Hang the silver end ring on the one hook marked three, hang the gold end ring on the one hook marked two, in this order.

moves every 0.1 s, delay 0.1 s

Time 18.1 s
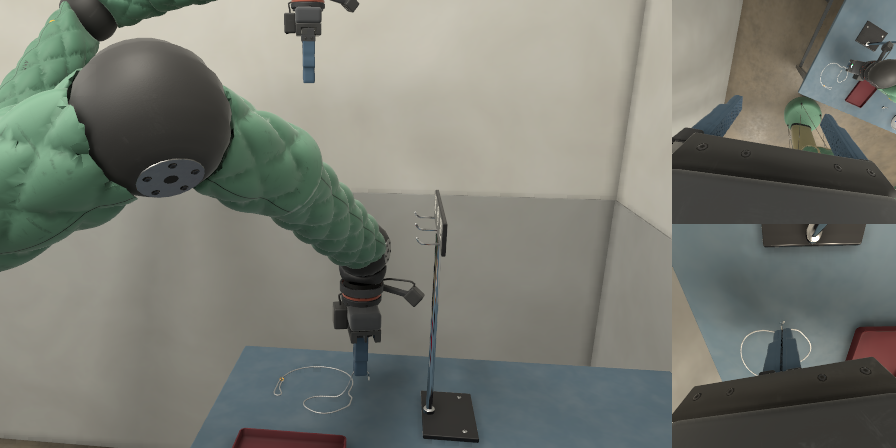C517 R510629460500600500509500400001e461513358 L487516536500600500506500400110e366481572

hold
hold
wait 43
R499497499
R496492498500497500500
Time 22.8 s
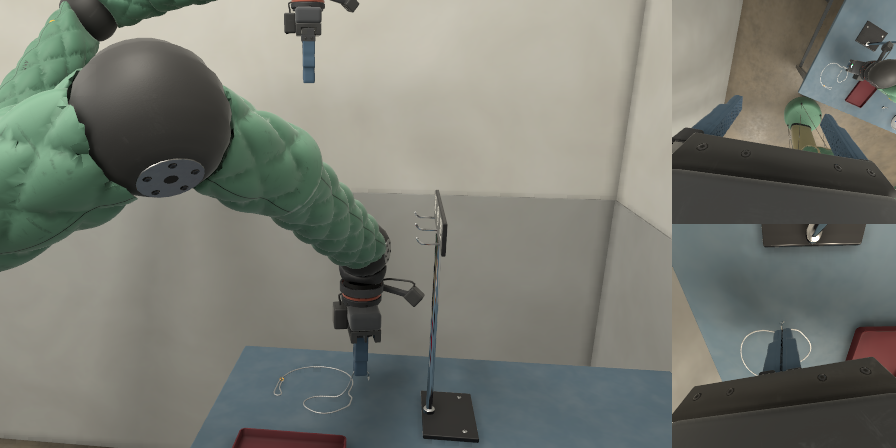C517 R510629460500600500509500400001e461513358 L487516536500600500506500400110e366481572

R491485496500493500500
R486473493500487500500
R483462490500483500500
R484453487500479500500
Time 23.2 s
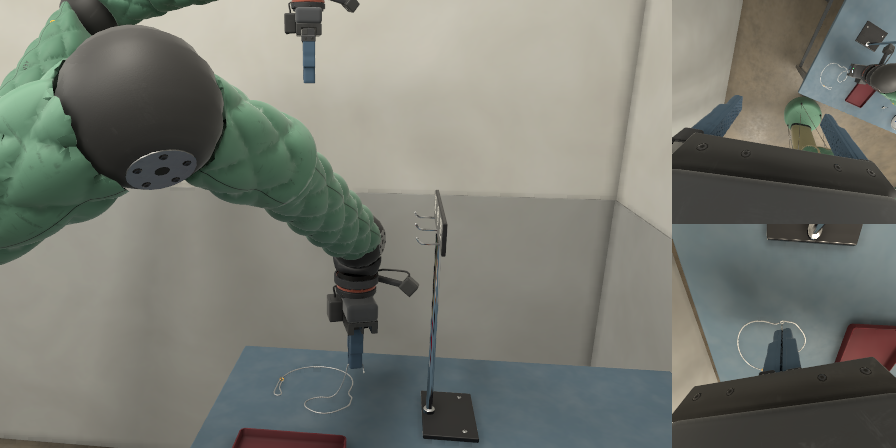C517 R506621458500600500523500403001e459508352 L487516536500600500506500400110e366481572

R486449484500477500500e491488477
R491448481500477500500e491489476
R496448480500477500500e493493475
R500448478500477501500e495497476
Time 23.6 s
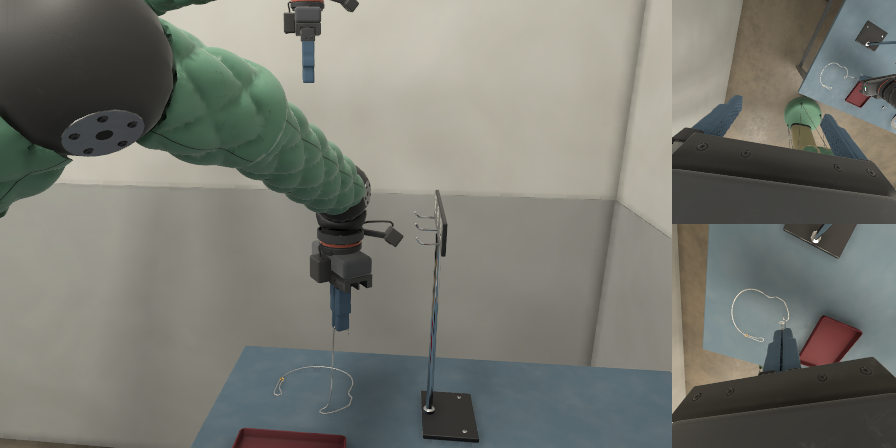C517 R502600451501600500554500416001e453501339 L487515536500600500506500400110e366481572

R504448477499476501500
R508451477500477500500
R513453477500477500500
R519455476500478500500
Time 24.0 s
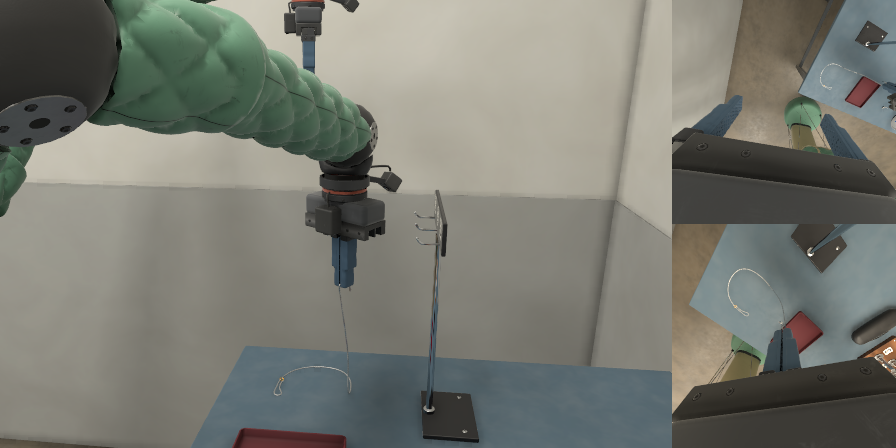C517 R503581443500600500577500437001e450499330 L487516536500600500506500400110e366481572

R522459477500479500500e501505493
R524468480500486500500
R525475483499493500500
R522484487
